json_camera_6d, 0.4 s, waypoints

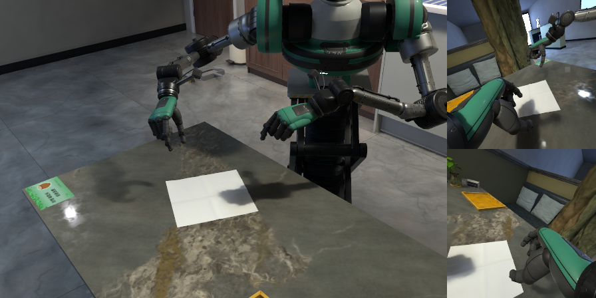R -135 -17 1304, 30 94 16, -41 28 -87, 39, tips 15 9 125, 15 83 125, 6 44 74, -10 40 66, -22 39 59. L 144 -35 1297, -39 68 62, 85 1 53, 37, tips 15 -11 125, 15 -83 126, 6 -44 74, -10 -40 66, -21 -39 59. Camera 781, -5 -87 -49
{"right": {"position": [-0.135, -0.017, 1.304], "rotation": [0.864, -0.190, -0.467, -0.408, 0.279, -0.869], "gripper": 0.039, "thumb": [0.015, 0.009, 0.125], "index": [0.015, 0.083, 0.125], "middle": [0.006, 0.044, 0.074], "ring": [-0.010, 0.040, 0.066], "little": [-0.022, 0.039, 0.059]}, "left": {"position": [0.144, -0.035, 1.297], "rotation": [-0.348, -0.734, 0.584, 0.851, 0.015, 0.525], "gripper": 0.037, "thumb": [0.015, -0.011, 0.125], "index": [0.015, -0.083, 0.126], "middle": [0.006, -0.044, 0.074], "ring": [-0.010, -0.040, 0.066], "little": [-0.021, -0.039, 0.059]}}

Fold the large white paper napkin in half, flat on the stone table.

{"right": {"position": [-0.130, 0.011, 1.294], "rotation": [0.932, -0.170, -0.320, -0.254, 0.323, -0.912], "gripper": 0.021, "thumb": [0.015, 0.023, 0.123], "index": [0.016, 0.068, 0.124], "middle": [0.006, 0.044, 0.071], "ring": [-0.010, 0.041, 0.063], "little": [-0.021, 0.040, 0.057]}, "left": {"position": [0.113, -0.027, 1.327], "rotation": [-0.094, -0.693, 0.714, 0.957, 0.135, 0.256], "gripper": 0.030, "thumb": [0.015, -0.013, 0.125], "index": [0.015, -0.078, 0.125], "middle": [0.007, -0.044, 0.074], "ring": [-0.010, -0.039, 0.066], "little": [-0.020, -0.039, 0.060]}}
